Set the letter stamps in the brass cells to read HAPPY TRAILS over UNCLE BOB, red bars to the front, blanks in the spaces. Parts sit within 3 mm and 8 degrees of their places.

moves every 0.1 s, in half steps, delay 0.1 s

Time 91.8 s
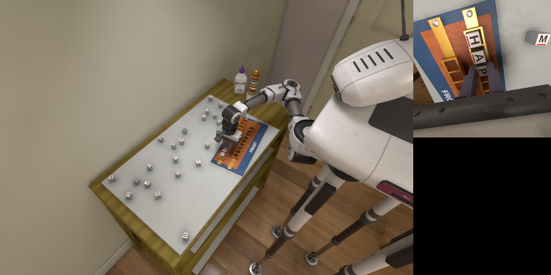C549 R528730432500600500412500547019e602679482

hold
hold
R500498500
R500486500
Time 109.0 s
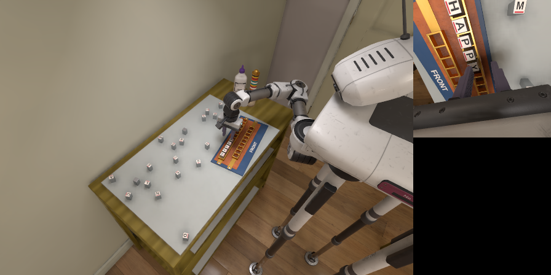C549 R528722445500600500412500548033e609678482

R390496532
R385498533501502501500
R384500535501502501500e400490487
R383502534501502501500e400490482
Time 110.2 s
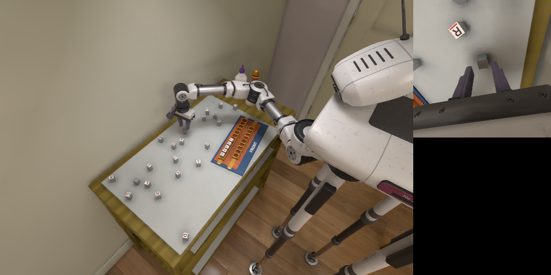C549 R473725462500600500413501550033e561676475

hold
R499510501500504500500
R499522501500508500500
R499526501
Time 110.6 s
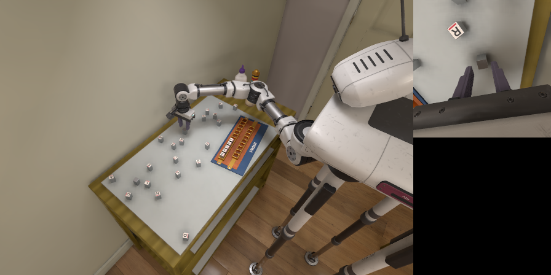C549 R473726462500600500414500552033e561677475

R500526500500502500500
R500522500
R500514500500500500467
R500506500
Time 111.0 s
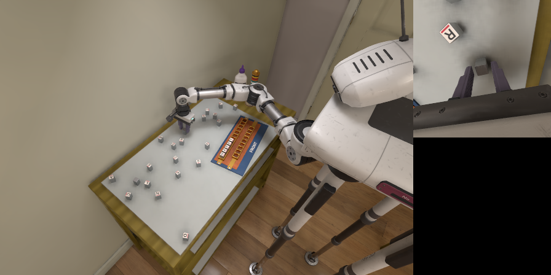C549 R473731462500600500415500553033e561679475

hold
hold
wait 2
R500498500
R500484500
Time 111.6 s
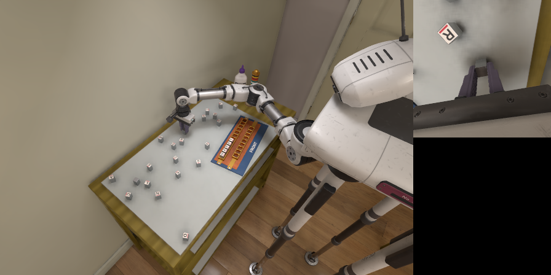C549 R473732462500600500415500553019e561680475

R503468500
R517448496e510470504
R534438493e529466510
R557450488500498500500e552474517
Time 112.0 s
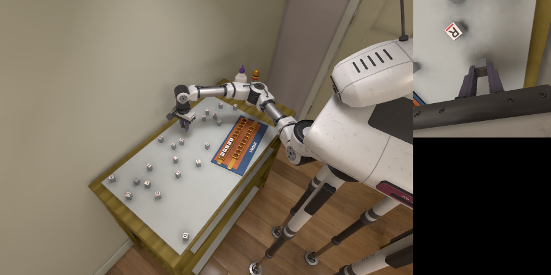C549 R474726462500600500415500553019e562677475

R580472486e569488522
R601486481499496499500e586496524
R615490478e599500522
R622494476499496499500e610506519
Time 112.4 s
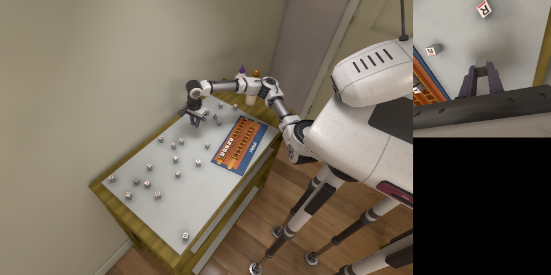C549 R494718458500600500414499551019e582673481

R625498476499496499500e607510511
R623502475499496499500e612514505
R619506476499496499500e613494495
R605510480e607474487
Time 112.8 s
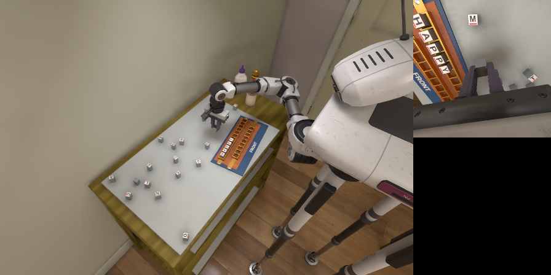C549 R517717453499600500413499549019e601675482

R586514483499498499500e586484483
R559516489499498499500
R535514494499498499500
R515510498
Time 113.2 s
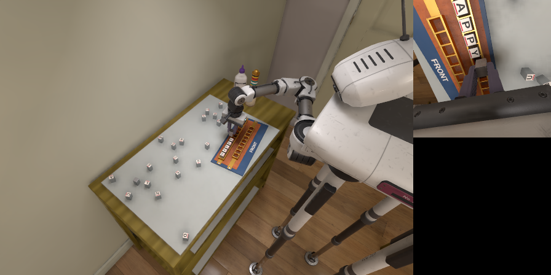C549 R535720449499600500412499548019e620672479

hold
hold
hold
R500508500
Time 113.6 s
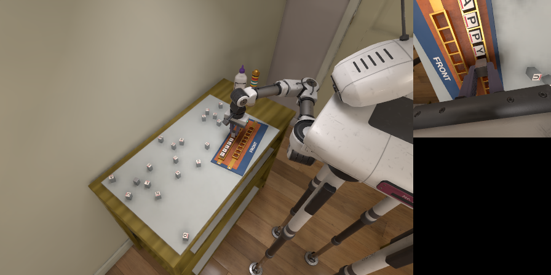C549 R537721449500600500412500547019e621673479

R500518497
R500522497
R500522500
R501520501
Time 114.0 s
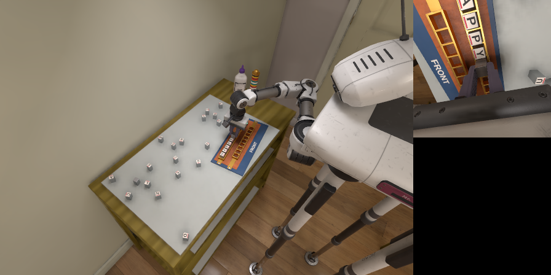C549 R537726449500600500412500547019e621676479

R500516500
R500514500
R500514500
R500512500
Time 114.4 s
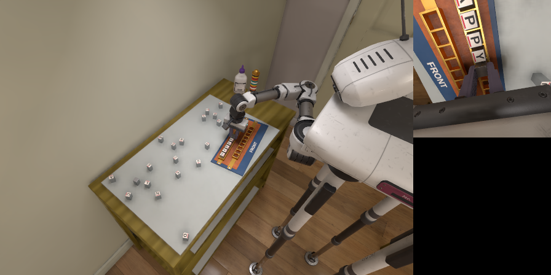C549 R537729449500600500412500547019e622678479

R500508500500500500513
R500504500
hold
hold
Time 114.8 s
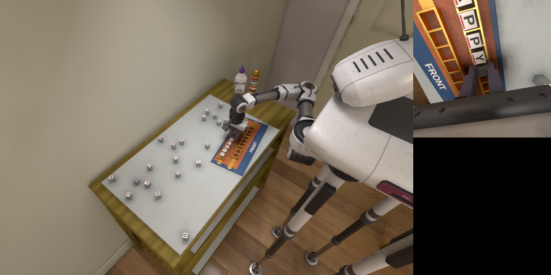C549 R537730449500600500412500547032e622679479

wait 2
R500498500
R500484500
R499470501e496476499
R488466510500508500500
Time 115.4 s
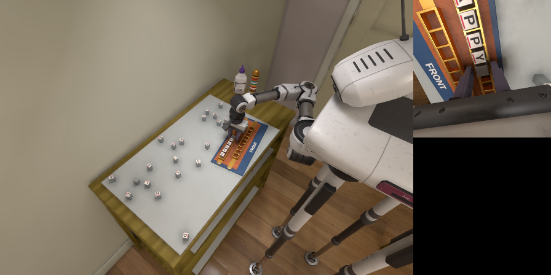C549 R537728449500600500412500547032e622676479

R474468525500518500500
R455476543500530500500
R438486559500540500500
R423494576500550500500e438484508
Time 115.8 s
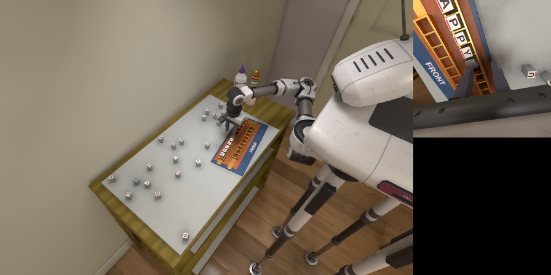C549 R530722456500600500421500562032e614673480

R412496587500558500500e431480507
R406500591501562501500
R409504588501562501500
R421512577503554500500e426502500
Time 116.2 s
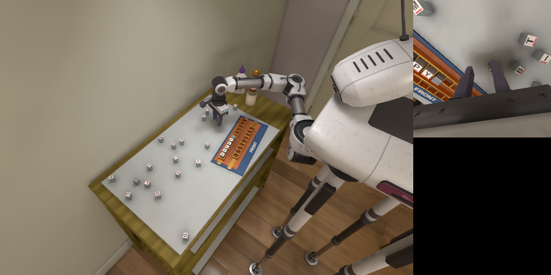C549 R514721472500600499449501586032e603671482

R436516564503544500500e438498497
R455516543501530501500
R473514527501518501500
R488508513501508501500
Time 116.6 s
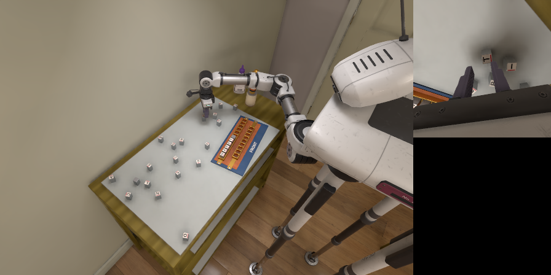C549 R499724486500600499482501598032e588672481

hold
R500500500
hold
R500502500
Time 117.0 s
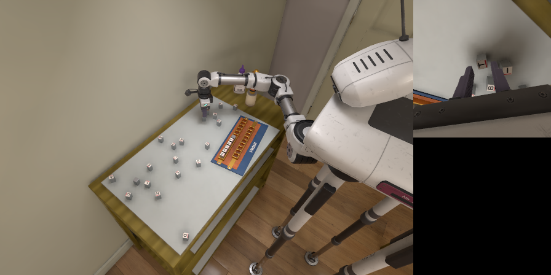C549 R498725487500600500484500599032e588672481

R500510500
R500520500
R500526500
R500526500
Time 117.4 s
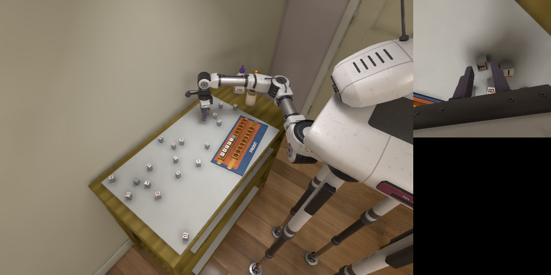C549 R498729487500600500484500599032e588674482

R500520500
R500514500500500500467
R501508499
hold
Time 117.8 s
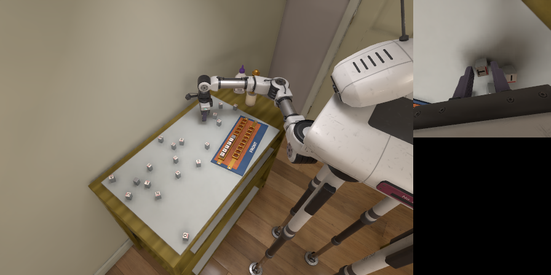C549 R498732487500600500484500599030e588676482

hold
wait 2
R500498500
R500484500
R500468500500502500500e501478499
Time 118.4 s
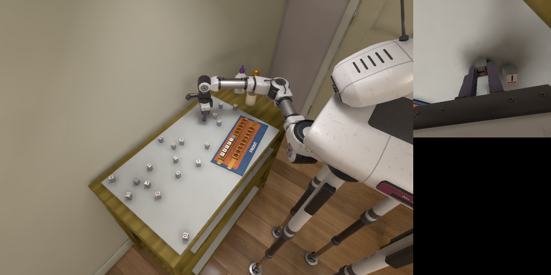C549 R499732487500600500484500599019e588675482

R507448495500512500500e507468498
R515438489500524500500e513466498
R527450479500540500500e525472499
R537470471500556500500e537474498
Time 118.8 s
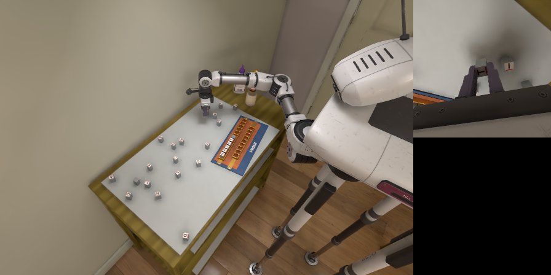C549 R501721485500600500497500600019e591669481

R545484463497570500500e547482499
R553490459497580500500e551482498
R556496456499584499500e555482496
R556498456499586499500e552480493
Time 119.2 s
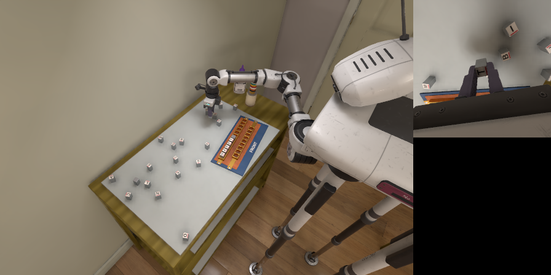C549 R511717477500600500549500587019e602664481

R555498455500586500500e552478491
R556498456500586500500e553478489
R556500456497586500500e553476486
R556500456497586500500e553474483
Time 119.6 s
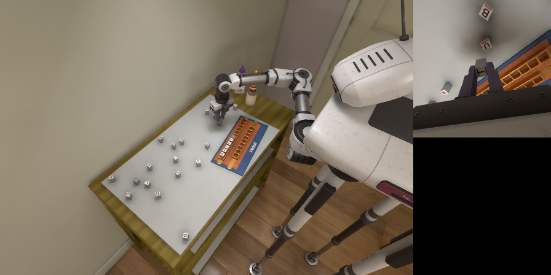C549 R522717469500600501588500548019e611661479

R556502456499586499500e550472481
R555504458500584500500e550470478
R547510464500574500500
R537514471499560499500
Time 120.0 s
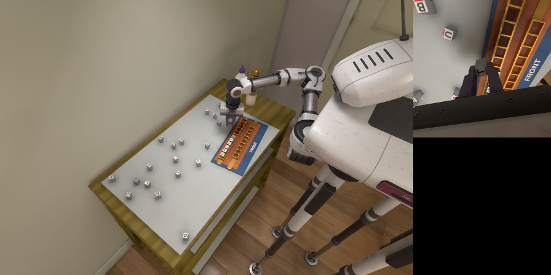C549 R535718458500600501598500479019e624653474

R526516480499540499500
R516514488500524500500
R508508494500512500500
hold
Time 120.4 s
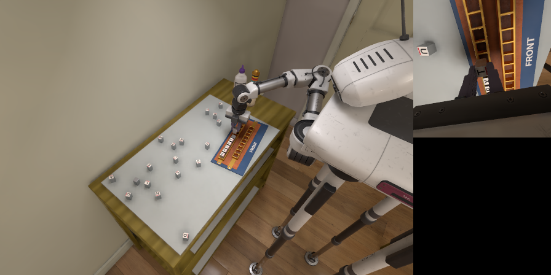C549 R540721454500600500588500453019e627653472

hold
hold
R500508500
R500518500
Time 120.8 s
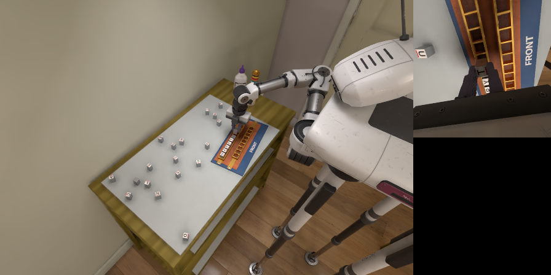C549 R540722454500600500588500453019e627653473

R500522500
R500522500
R500520500e499502501
R500518500
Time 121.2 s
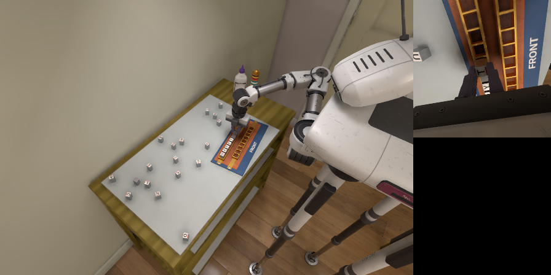C549 R540727454500600500588500453019e627655473

R500514500
R500512500
R500512500
R500510500500500500514
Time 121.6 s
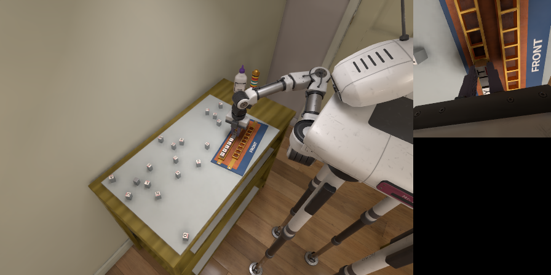C549 R540730454500600500588500453019e626656474

hold
hold
hold
hold
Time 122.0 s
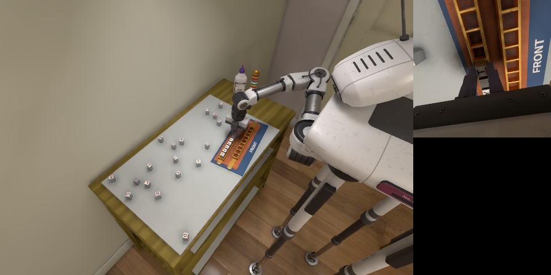C549 R540730454500600500588500453033e626656474

hold
R500498500
R500484500
R497470500
R486464498499490501500
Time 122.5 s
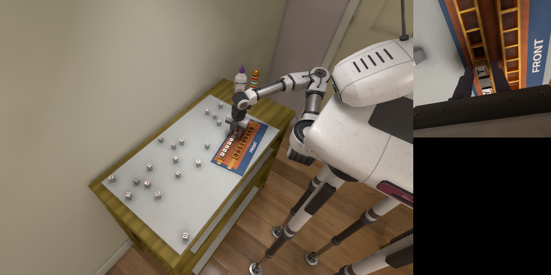C549 R540728454500600500588500453033e626655474

R470468494500476500500
R449478491500460500500
R427486488500444500500e420506522
R409492484500428500500e396510522
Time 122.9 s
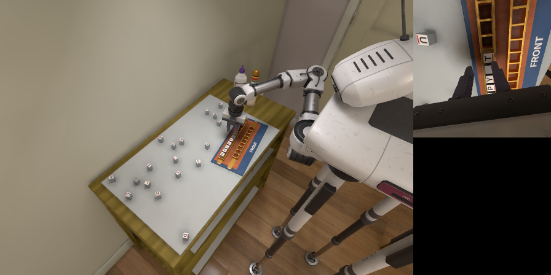C549 R534722453500600500595500469033e620655475

R397496482500418500500e386514518
R392498482501416501500e382522511
R390500481501414501500e386524504
R390500481500414500500e389524496
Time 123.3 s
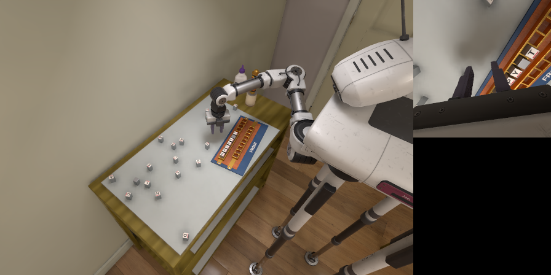C549 R509721449500600500594500534033e590659479

R392502482500414500500e392524488
R392502482501414501500e396522481
R394506482501416501500e401522475
R407510486501426501500e414520473
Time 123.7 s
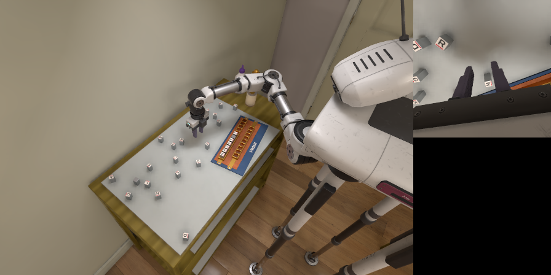C549 R486721445501600500555500584033e567664475

R426514489501440501500e435522476
R450516492500458503500e457516482
R470514494499476501500
R486508498500488500500
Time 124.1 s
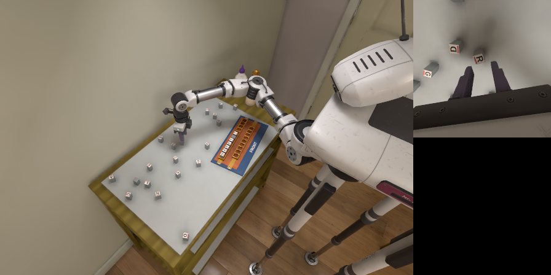C549 R472724443501600500520500598033e557667472

R496502502501496501500
hold
R500498500
hold
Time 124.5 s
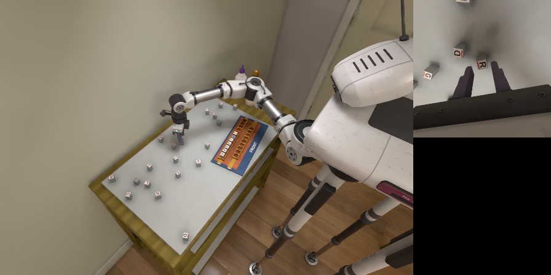C549 R470725443500600500515500599033e555668471

hold
R500510500
R500520500
R501526499
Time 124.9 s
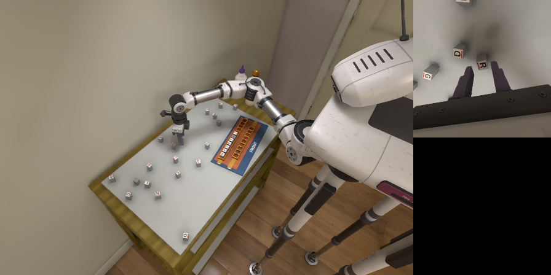C549 R470726443500600500515500599033e555668471

R501526499
R500522500
R500514500500500500467
R500506500
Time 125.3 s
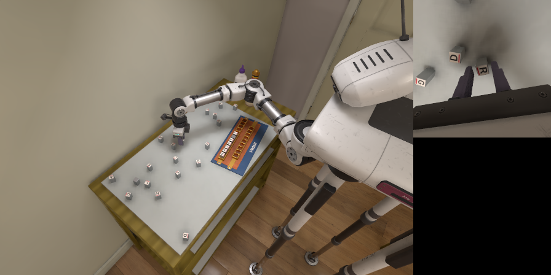C549 R470731443500600500515500599033e555671471

R500502500
hold
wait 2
R500498500
R500484500
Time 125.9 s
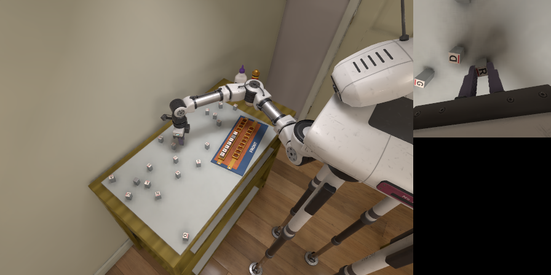C549 R470732443500600500515500599019e555672471

R501468501e506478500
R514450505500494500500e516468504
R531440507500486500500
R554450515500474500500
